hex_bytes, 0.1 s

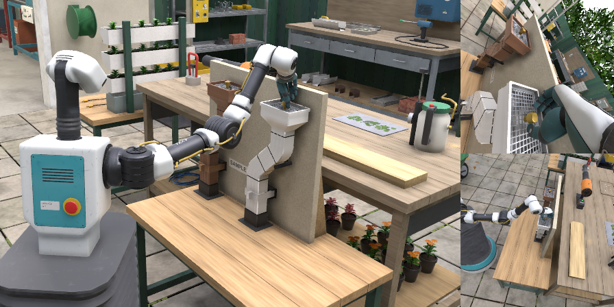R 215 507 1807, 26 95 15, -8 -13 99, 35, tips 15 22 124, 21 72 125, 4 71 125, -13 72 122, -26 73 109. Base. Camera 1059, 1 37 93, 100 -2 0

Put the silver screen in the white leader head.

7F87F97F6800800800A378008008008008008008008008008008008007ED80C7F3800800800
